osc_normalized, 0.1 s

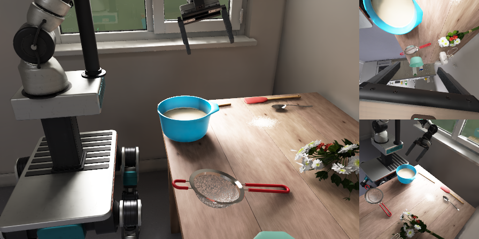R 79 536 337, 80 6 -60, 11 97 24, 128. Camera 988 308 579, -87 12 -48, 15 99 -1

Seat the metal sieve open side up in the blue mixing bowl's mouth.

[0.066, 0.007, -0.022, 0.024, 0.028, -0.029, -1.00]
